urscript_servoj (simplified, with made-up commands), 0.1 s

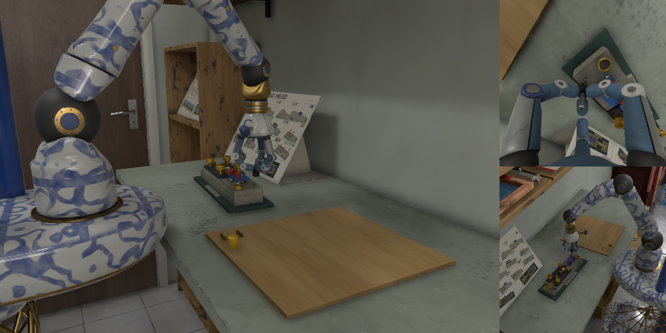R joints 0 29 17 107 -12 46 -82, 489 106 94, -1 -1 -100, -27 96 -1, 12, tips 0 -14 132, 12 7 132, -12 6 132. Torso joints 587. Base. Camera 39 -784 351, 42 87 -24, 90 -44 -1
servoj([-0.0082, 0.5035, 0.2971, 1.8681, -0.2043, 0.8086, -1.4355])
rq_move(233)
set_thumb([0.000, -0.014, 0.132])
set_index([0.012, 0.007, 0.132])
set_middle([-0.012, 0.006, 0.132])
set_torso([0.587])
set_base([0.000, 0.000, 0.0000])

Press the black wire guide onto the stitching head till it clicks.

servoj([-0.0072, 0.5059, 0.2973, 1.8692, -0.2038, 0.8043, -1.4361])
rq_move(255)
set_thumb([0.000, -0.006, 0.127])
set_index([0.002, 0.001, 0.124])
set_middle([-0.002, 0.000, 0.124])
set_base([0.000, 0.000, 0.0001])
